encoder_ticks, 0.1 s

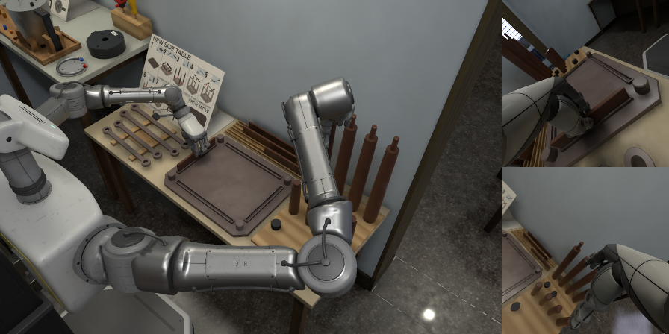R joints 75 81 -47 110 85 -77 36, 652 -347 452, 0 0 -100, 97 23 0, 104, tips 9 -10 133, 25 112 135, 7 113 135, -11 113 131. L joints 56 48 -60 82 111 -61 -67, 650 177 55, 1 -10 -100, 11 99 -9, 2, tips 17 -40 133, 24 -58 135, 6 -58 134, -11 -58 130. Torso joints 515. Base. Camera -103 -698 1218, 52 42 -74, 63 -78 0
2899,2966,1513,3295,3011,1174,2453,104,9,-10,133,25,112,135,7,113,135,-11,113,131,2684,2597,1365,2979,3311,1349,1286,2,17,-40,133,24,-58,135,6,-58,134,-11,-58,130,515,0,0,2048

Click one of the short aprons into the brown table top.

2901,2962,1512,3289,3011,1172,2451,104,9,-10,133,25,112,135,7,113,135,-11,113,131,2679,2586,1361,2961,3308,1350,1274,0,19,-64,124,22,-45,129,6,-51,132,-11,-57,130,514,0,0,2048
